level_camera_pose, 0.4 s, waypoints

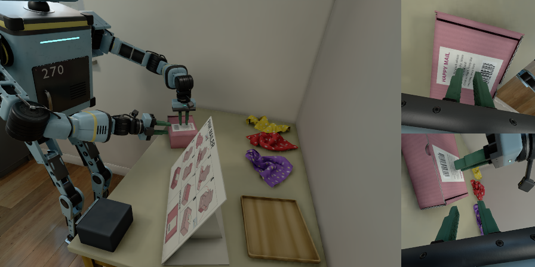R -120 526 914, 84 27 46, 28 -96 4, 33. L -50 551 1027, 2 100 1, -98 2 -20, 19. Base. Camera 652, 3 51 86, 100 -7 0
R470632479584527546528404504033 L487638507502600501402502480019 B500500500

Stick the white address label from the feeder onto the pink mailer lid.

R477626457579537549539408506040 L481642506501600501402501480019
